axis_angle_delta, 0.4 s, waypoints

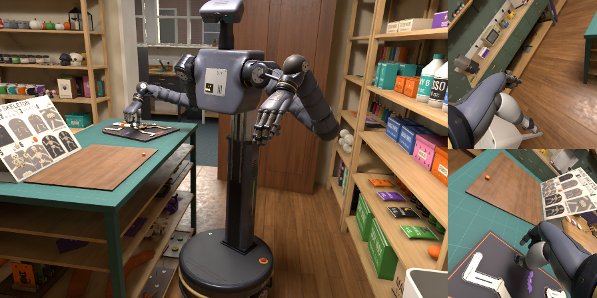R 185 -525 937, -1 -1 -100, 97 26 -1, 13, tips 15 27 125, 15 66 126, 6 45 73, -10 41 64, -22 40 58. L 409 460 1126, 0 0 -100, -100 0 0, 96, tips 15 12 123, 21 -106 124, 4 -106 125, -13 -107 122, -28 -104 102. Base. Camera 1185 927 1382, -74 -60 -32, -64 77 3

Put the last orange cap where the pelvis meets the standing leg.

right position: 8.7 12.1 0.0; rotation: 0.03 -0.03 1.00 18.2; gripper: 1.3; thumb: 0.0 0.0 0.0; index: 0.0 0.0 0.0; middle: 0.0 -0.1 0.1; ring: 0.0 -0.1 0.1; little: 0.1 -0.2 0.2
left position: 0.0 0.0 0.0
base: 0.0 0.0 0.0
